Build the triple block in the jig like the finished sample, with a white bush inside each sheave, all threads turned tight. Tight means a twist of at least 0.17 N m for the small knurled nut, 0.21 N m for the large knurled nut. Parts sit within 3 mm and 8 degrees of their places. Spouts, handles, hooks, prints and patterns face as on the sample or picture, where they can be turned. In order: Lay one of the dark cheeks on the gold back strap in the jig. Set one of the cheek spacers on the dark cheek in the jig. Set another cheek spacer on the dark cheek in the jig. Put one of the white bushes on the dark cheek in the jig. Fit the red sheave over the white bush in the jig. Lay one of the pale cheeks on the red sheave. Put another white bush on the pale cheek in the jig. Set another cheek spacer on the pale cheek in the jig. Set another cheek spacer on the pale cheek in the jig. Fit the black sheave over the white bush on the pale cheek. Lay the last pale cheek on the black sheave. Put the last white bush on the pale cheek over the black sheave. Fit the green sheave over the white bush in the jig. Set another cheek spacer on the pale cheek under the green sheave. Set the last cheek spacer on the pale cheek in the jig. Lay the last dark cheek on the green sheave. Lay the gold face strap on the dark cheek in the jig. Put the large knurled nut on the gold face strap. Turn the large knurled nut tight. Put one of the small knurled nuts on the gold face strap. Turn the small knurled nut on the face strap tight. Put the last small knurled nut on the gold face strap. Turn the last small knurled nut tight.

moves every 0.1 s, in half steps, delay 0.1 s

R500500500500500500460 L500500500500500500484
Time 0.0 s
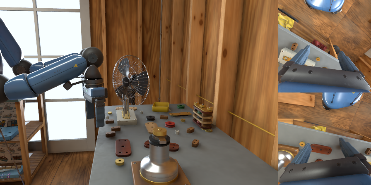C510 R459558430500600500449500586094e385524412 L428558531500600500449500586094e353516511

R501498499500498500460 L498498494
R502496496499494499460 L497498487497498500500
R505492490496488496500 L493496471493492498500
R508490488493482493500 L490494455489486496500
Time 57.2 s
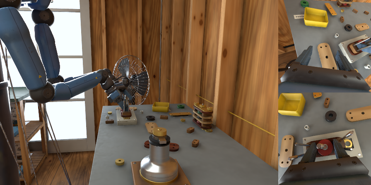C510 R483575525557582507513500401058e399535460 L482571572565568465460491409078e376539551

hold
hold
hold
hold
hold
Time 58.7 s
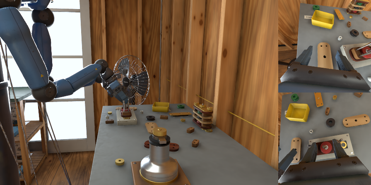C510 R483556524557582508513500401053e401534462 L479573569578562490489498401078e358539543

R446470478500478500500 L492504494503480492500
R418522468500466500500 L495502494502488496500
R407550462500458500500
R409556463500456500500
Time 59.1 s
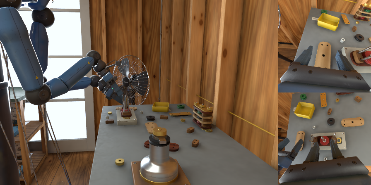C510 R471552520555582516528500404038e393537454 L478574567582558501502500400078e354538542

R421554468500462500500 L499498499501500499500
R432548475500468500500 L500500500
R445538480500476500500
R456530483500486500500
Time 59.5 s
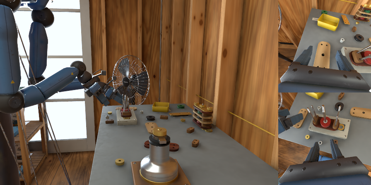C510 R453563513548582532555500417038e378539434 L478574567582557502502501400078e353538542

R471520488500492500500
R483512493
R492506497
hold
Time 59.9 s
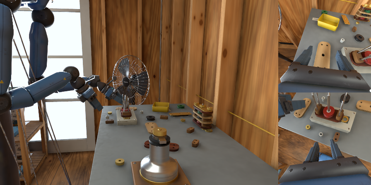C510 R446568510546582535561500421038e372538427 L478574567582557502502501400078e353538542

hold
L499508501
L496516501
L497528500
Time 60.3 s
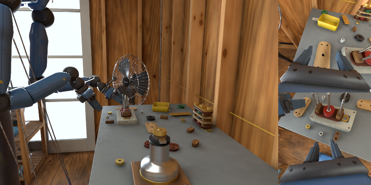C510 R446568510546582535561500421038e372538427 L478574567582557502502501400078e353538542

L500536500
L500530500
L499520501
L499510501
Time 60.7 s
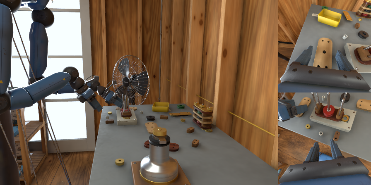C510 R446569510546582535561500421038e372538427 L477581567582557502502501400078e354538542

L500502500
hold
L500500500499500501469
hold
hold
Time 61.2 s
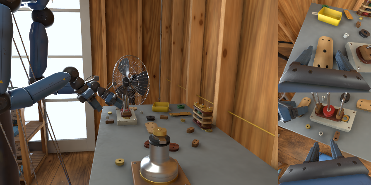C510 R446568510546582535561500421038e372538427 L477582567582558502502500400078e354538542

hold
hold
hold
hold
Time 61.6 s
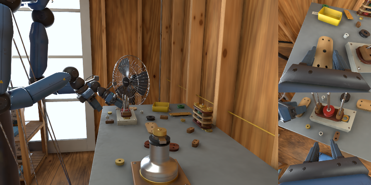C510 R446569510546582535561500421038e372538427 L477582567582558502502500400057e354538542

hold
L500492500
L501482499500502500500
L509470498500510500500
L520460496500520500500
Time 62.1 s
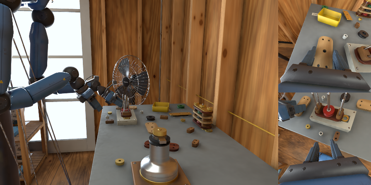C510 R446569510546582535561500421038e372538427 L478580567581558500501500400057e354538542

L533456492500532500500
L543454488500544500500
L548456484500552500500
L548458482499558499500
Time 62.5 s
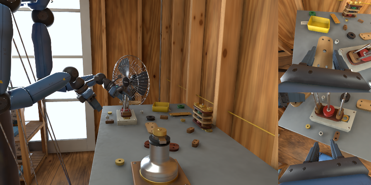C510 R446568510546582535561500421038e372538427 L487569565577558474468500405057e369539547

L540460478499560499500
L531460475500560500500
L523464469501560501500
L518464466500560500500
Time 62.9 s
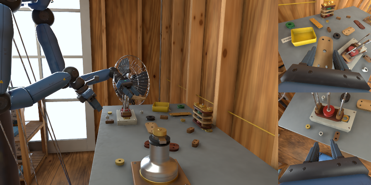C510 R446569510546582535561500421038e372538427 L494561560561557445433500426057e384537555

L508464458500560500500
L499462453500558500500
L490462450500554500500
L483464448500548500500
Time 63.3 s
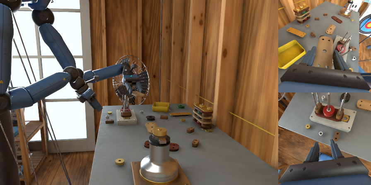C510 R446569510546582535561500421038e372538427 L495553551531557424407501462057e403531562

L479466449500536500500
L481472455501526501500
L486480469500514500500
L491488481
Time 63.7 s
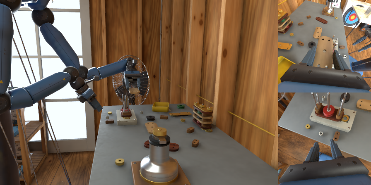C510 R446569510546582535561500421038e372538427 L491547540511558419401500487057e410527562

L495494491499500501500
hold
hold
hold
L496500496
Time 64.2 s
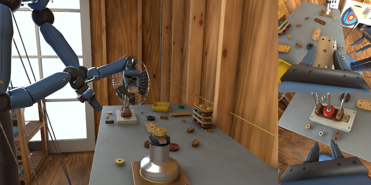C510 R446569510546582535561500421038e372538427 L490546538510557419401500488057e410527561

L491500487
L482500476
L474500467
L468502461
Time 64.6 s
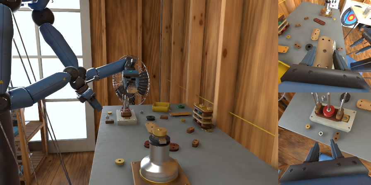C510 R446569510546582535561500421038e372538427 L488546536510558419401500488057e408529559

L467504460
L474512467
L481518479
L492518491
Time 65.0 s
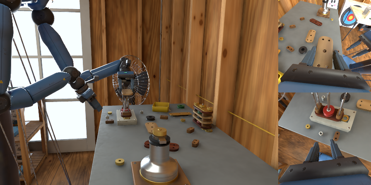C510 R446568510546582535561500421038e372538427 L482547527510558419401500488057e401532555

L499518499
L500518500
L500518500
L500520500
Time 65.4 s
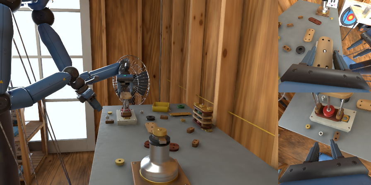C510 R446568510546582535561500421038e372538427 L481551526510557419401500488057e399533554

L501520501
L499522501
L499528501
L501538501
